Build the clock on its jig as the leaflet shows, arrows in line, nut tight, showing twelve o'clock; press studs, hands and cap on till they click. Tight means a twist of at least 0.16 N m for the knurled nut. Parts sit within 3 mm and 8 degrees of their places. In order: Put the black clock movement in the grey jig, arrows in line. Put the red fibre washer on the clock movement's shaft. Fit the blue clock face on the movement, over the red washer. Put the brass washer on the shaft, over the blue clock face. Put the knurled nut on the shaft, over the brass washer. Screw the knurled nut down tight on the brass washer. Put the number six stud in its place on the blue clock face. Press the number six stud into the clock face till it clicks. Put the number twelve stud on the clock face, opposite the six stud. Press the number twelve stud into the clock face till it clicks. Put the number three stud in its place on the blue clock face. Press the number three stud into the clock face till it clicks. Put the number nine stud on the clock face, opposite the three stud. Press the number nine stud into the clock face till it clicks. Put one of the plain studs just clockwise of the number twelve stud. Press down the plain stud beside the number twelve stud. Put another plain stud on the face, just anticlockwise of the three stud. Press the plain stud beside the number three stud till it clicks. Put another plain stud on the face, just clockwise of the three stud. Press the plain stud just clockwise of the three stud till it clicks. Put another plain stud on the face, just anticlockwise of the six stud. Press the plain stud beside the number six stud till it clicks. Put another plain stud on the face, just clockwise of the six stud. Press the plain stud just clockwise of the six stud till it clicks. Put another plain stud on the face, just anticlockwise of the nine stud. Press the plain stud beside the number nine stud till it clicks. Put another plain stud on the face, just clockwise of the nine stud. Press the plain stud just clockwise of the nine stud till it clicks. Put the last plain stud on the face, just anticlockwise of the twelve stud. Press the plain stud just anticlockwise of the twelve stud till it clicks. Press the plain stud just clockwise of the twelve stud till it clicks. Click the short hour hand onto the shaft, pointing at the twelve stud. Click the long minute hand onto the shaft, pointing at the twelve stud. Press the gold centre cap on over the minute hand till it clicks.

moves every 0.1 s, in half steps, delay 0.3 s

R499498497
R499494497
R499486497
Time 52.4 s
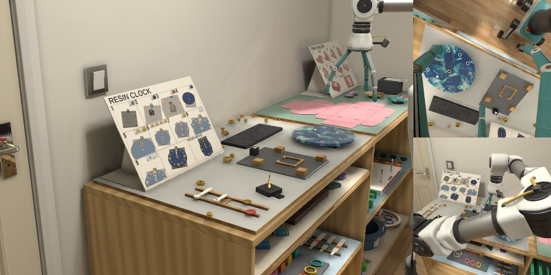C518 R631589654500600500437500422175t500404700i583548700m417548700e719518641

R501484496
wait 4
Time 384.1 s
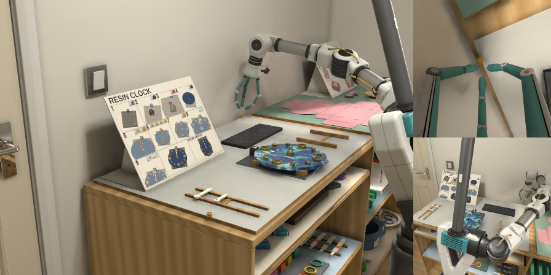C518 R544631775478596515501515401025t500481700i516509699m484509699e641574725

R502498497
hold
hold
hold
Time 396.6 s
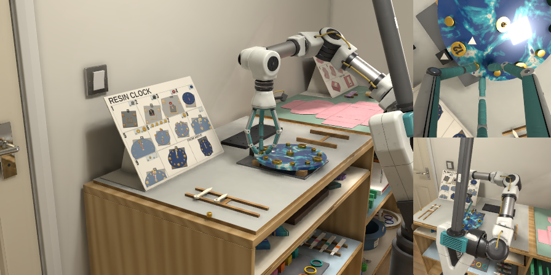C518 R549631627500600500496500400026t500481700i517510700m484510700e614551688

R501496496t500499501
R501474506
R502450521t500499501
R502440528
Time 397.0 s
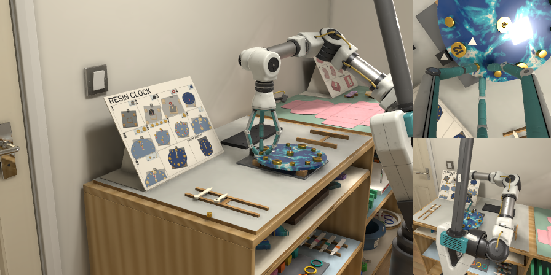C518 R549632628500600501496501400025t500482699i516509699m484510700e613552688

R504456522
hold
hold
hold
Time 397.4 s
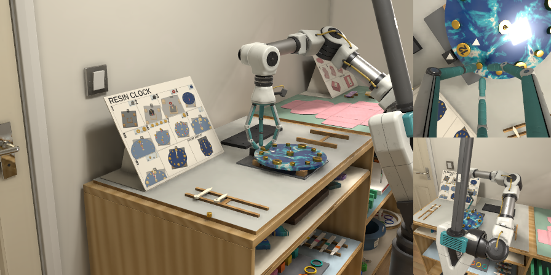C518 R549626630500600500496500400025t500481700i516509699m484510700e616550689

hold
R517502514
R534508536
R555514558
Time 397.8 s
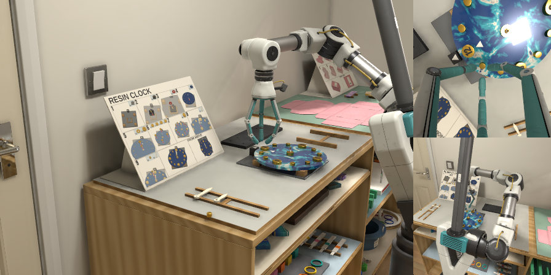C518 R550624632500600500496500400025t500481700i516509699m484510700e617550690

R564520569e563504570
R562528565e557512566
R551534552e546514553
R533532533
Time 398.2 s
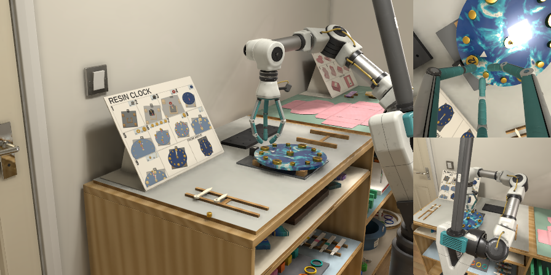C518 R555625638500600500496500400025t500481700i516509699m484510700e621550695

R516528516
R505526503
R501526498
R499526497
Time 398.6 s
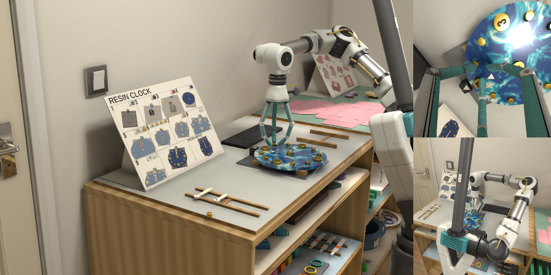C518 R563631646500600500496500400025t500481700i516509699m484510700e630551705

R501522496
R501504496
R501484498
R501460513t500497503
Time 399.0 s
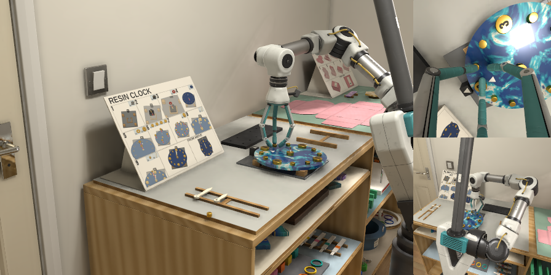C518 R563632647499600501496501400024t500483698i516509699m484510700e630551705

R503440527
R502444526t500500501
R504466515t500501499
hold
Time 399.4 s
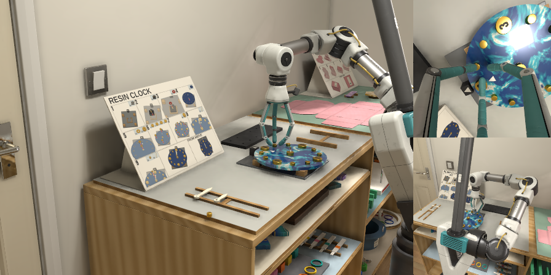C518 R563629648500600500496500400026t500480700i516509699m484510700e630551705

hold
R499496497
hold
R506498485
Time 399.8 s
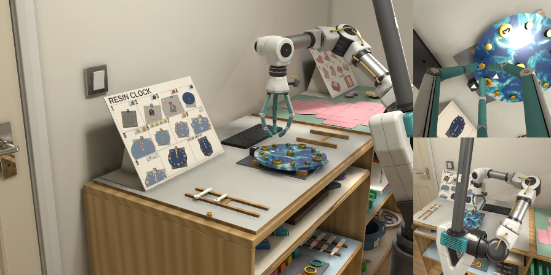C518 R564624651500600500496500400025t500481700i516509699m484510700e633550706

R518496466
R536492437
R551490412
R565488392
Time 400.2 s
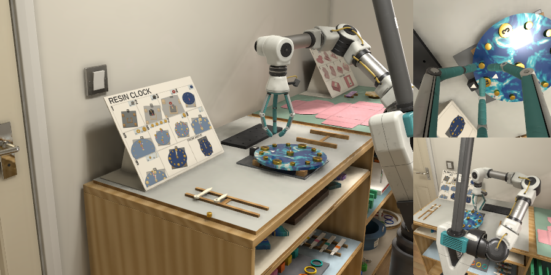C518 R564623650500600500496500400025t500481700i516509699m484510700e633550706

R570488381e497460459
R567488389e494464457
R559490404
R541492431
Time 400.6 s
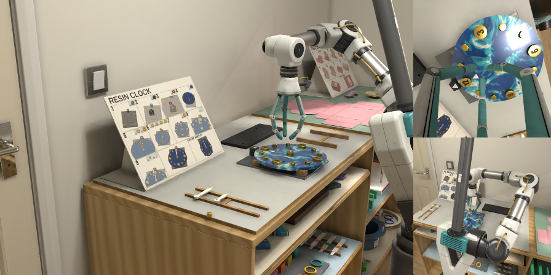C518 R572622637500600500496500400025t500481700i516509699m484510700e633546702

R523496460
hold
hold
hold
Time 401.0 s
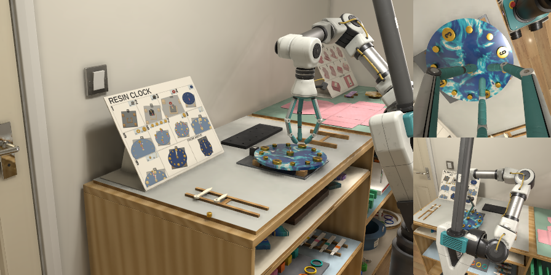C518 R581621622500600501496501400025t500481700i516509699m484510700e632540695

hold
B500503500
B499511500
B498524500
B497538500
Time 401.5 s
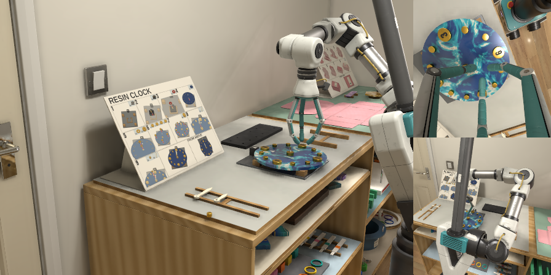C518 R582621621500600500496500400025t500481700i516509699m484510700e631539694

B496549501
B495557501
B495562501
B495565500
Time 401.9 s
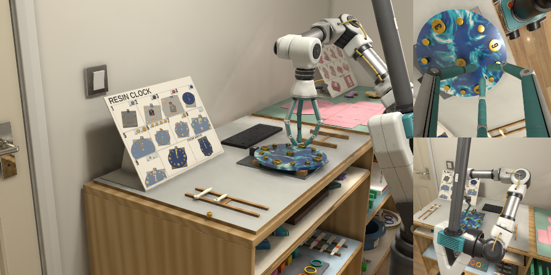C518 R577620615500600499496499400025t500481700i516509699m484510700e625539686

B495564500
B494562501
B495557501
B496549501
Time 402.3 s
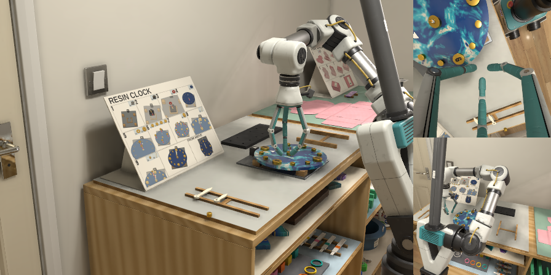C518 R562621592500600500496500400025t500481700i516509699m484510700e610539664

B497539501
B497527501
B498514500
hold
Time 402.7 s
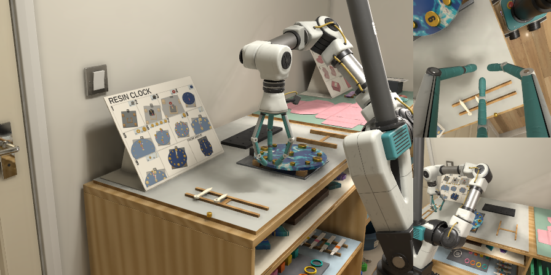C518 R548621571500600500496500400025t500481700i516509699m484510700e598539645

R507496507499500502500
hold
hold
hold
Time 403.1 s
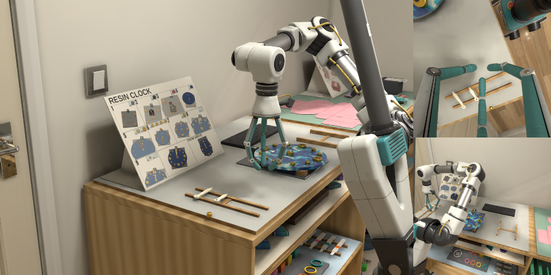C518 R544621565500600500496500400025t500481700i516509699m484510700e595540640

hold
hold
hold
hold
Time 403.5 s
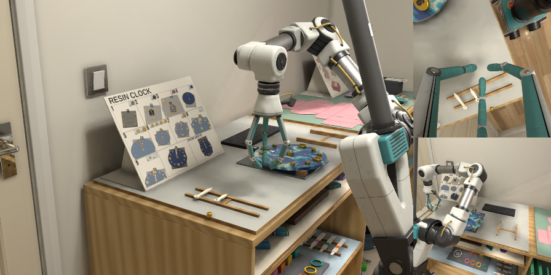C518 R545620566500600500496500400025t500481700i516509699m484510700e594539639

hold
Rt500495501i504503501m495502501
Rt500475505i522513505m478512505
Rt500448505i545526505m455526505
Rt500440500i557532499m444533499
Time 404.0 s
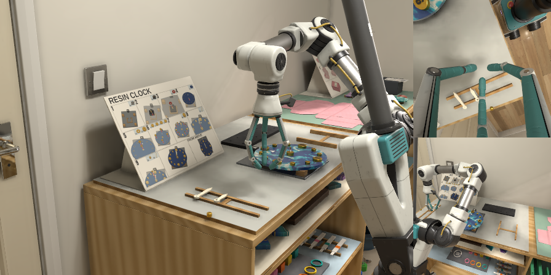C518 R544620566500600500496500400026t500481700i516509700m484510700e594539639

Rt500455495i544526494m456526494
Rt500474494i524514494
Rt500489497
hold
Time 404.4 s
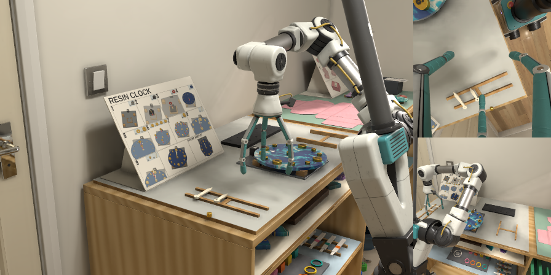C518 R544620566500600500496500400146t500421704i569540704m431540704e594539639

Rt500501500i498499500m501499500
Rt500505500i494496501m506496501
Rt500523506i480488506m520488506
Rt500523505i480488505m520488505
Rt500523504i480488504m520488504
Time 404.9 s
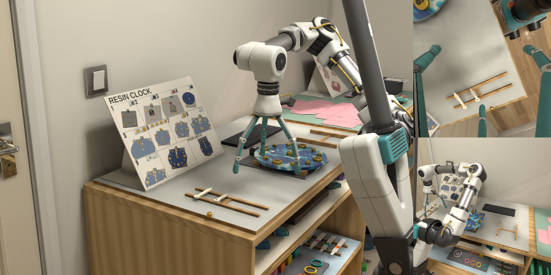C518 R544620566500600500496500400175t500405700i582547699m418548700e594539639

Rt500523503i480488503m520488503
Rt500523501i480488501m520488501
Rt500523500i480489500m520489500
Rt500521499i480489499m520489499
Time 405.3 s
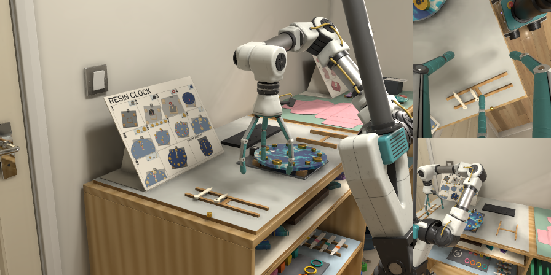C518 R544620566500600500496500400122t500433705i558533705m442533705e594539639

Rt500518498i483491498m517491498
Rt500514497i487493497m512493497
Rt500509497i492495497m508495497
Rt500508497i494496497m506496497
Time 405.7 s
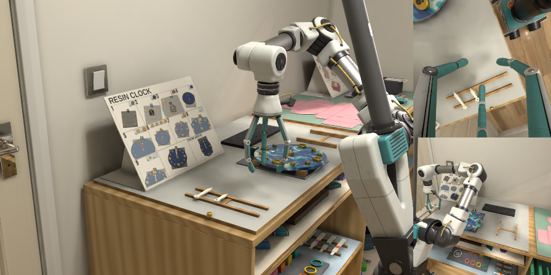C518 R544620566500600500496500400061t500463706i532519706m468519706e594539639

Rt500507497i494496497m506497497
hold
hold
hold
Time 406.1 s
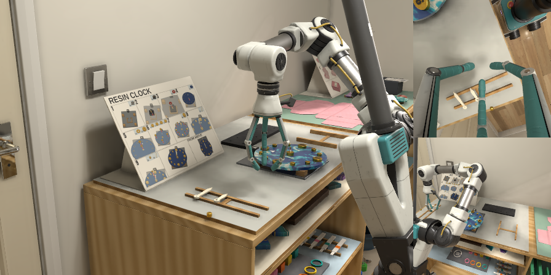C518 R544620566500600500496500400034t500477702i520512702m480512702e594539639

hold
R501498496
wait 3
R478510490500492500500t500483494i516510491m484509491
R453522480500482500500t500486476i512507476m489506476
R425536467500472500500t500493469i507504470m494503470
R404546460500464500500t500505477i497498478m503498478
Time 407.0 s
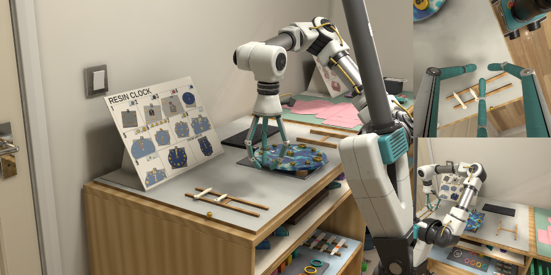C518 R544620565500600500496500400027t500480700i517510700m482511700e594539639

R393552454502460501500t500510490i493496490m507496490
R390554452502458501500t500510498i491495498m508495498
R394556453500460503500t500506497i494496497m506496497
R403556457500462503500t500501500i499499500m501499500
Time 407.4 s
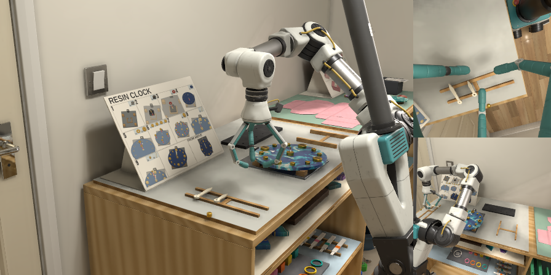C518 R535625562501600500509500400046t500470670i525515670m475514670e585544634

R422558468500470503500t500502499i497498499m503499499
R444556475500478503500t500509497i490495496m510495496
R469540485t500501500i498499500m502499500
R487522491499494502500t500498502i502502502m498501502
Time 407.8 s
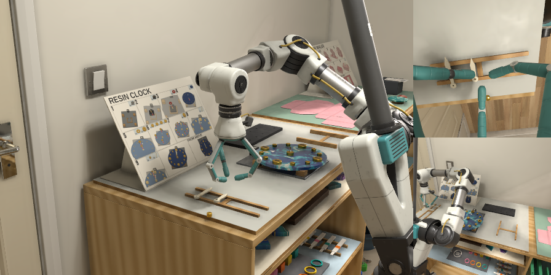C518 R517634554501600500532500405028t500479666i518510666m483510666e570553625

R495506497
hold
Ri501500500
hold
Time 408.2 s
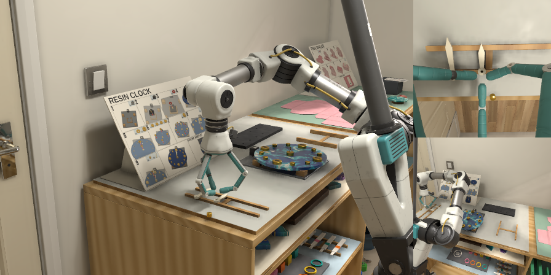C518 R510642552500600500541500409021t500482666i514508666m486508666e565559621

R503504500m499500500
R506516502500498500500
R507526505
R505530503
R503524500
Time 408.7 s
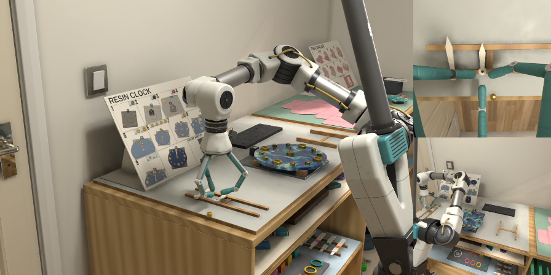C518 R510642552500600500541500409025t500481668i517510667m484509668e565559621

hold
hold
R501500498
hold
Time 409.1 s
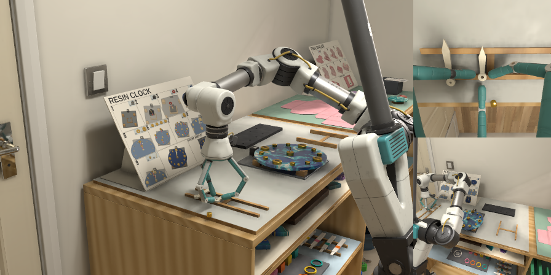C518 R510647552500600500542500409026t500481668i517509667m483509668e564561622

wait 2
Rt500503500i498499500m503499500
Rt500505500i496498500m505498500
Rt500505500
Rt500505500i496498500m504497500
Rt500505500i496498500m504497500
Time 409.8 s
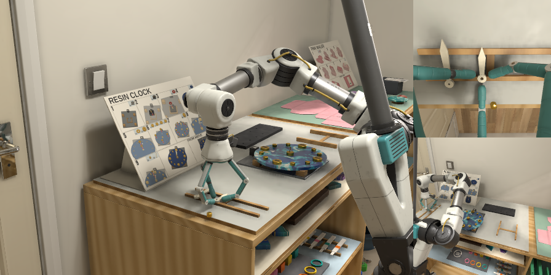C518 R510648552500600500542500409025t500481668i516509667m484509668e564561622

Rt500505500i496497500m504497500
Rt500505500i496497500m501500500
Rt500501499i498499499m502499499
Rt500503497i496497497m505497497
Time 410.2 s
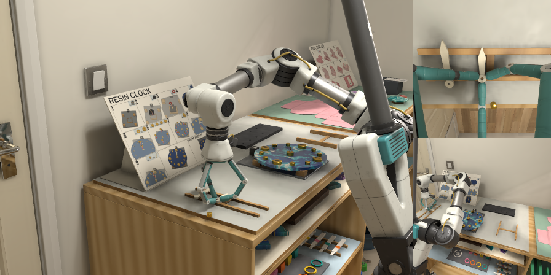C518 R510648552500600500542500409012t500488668i511507667m489506668e564561622

Ri495497496
R501496498
R501480498
R501456498i496498497
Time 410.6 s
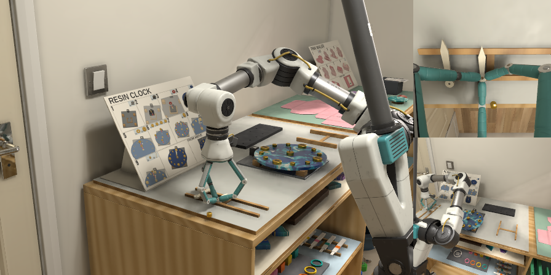C518 R510647552500600500542500409009t500491667i510506668m490506668e564561622

R505422503502496501500
R514402512502490501500
R532408537500478500500
R552432558500464500500
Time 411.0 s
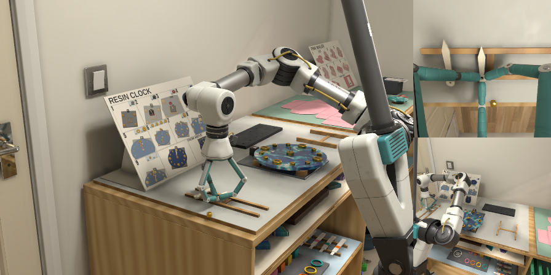C518 R510645552500600500542500409009t500490667i510506667m490505668e565560622

R564460576500456500500
R571480584501450498500e557502589
R572490585501450498500
R572496585501448498500
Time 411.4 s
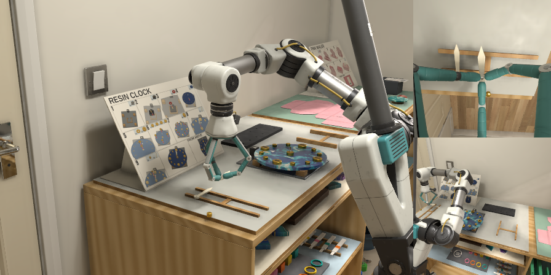C518 R514631557500600500551500414009t500490667i510506667m490505668e570555627

R572498585501448498500
R571500584501448498500
R571500584501450498500
R571498584501450498500
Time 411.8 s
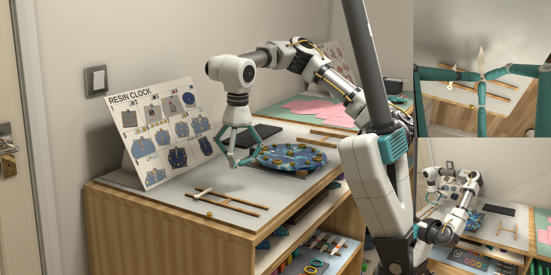C518 R526629571499600500573500431009t500490667i510506667m490505668e581555642

R572498582501450498500
R571498584501450498500e584532571
R571498584501448498500
R571498584501448498500
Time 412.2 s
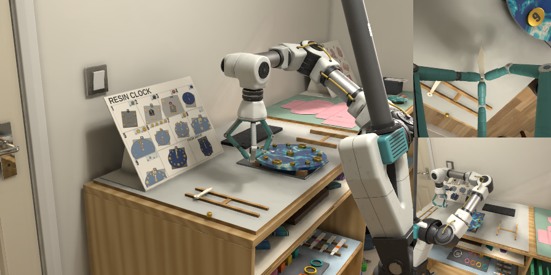C518 R537629585499600499589500455009t500490667i510506667m490505668e592560656

R572500582501448498500
R571500584501450498500i496499499m505497497
R571498584501450498500
R571498584503450500500
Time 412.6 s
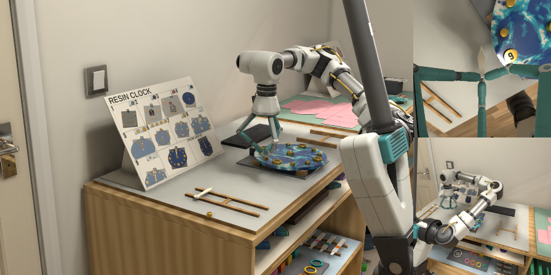C518 R549629599500600499598500482009t500490667i510506667m490505668e606565667

R571498584503450500500e606544537
R570502581501450498500e608544531
R563510574501454498500
R554518562501462498500t500503498m506497496
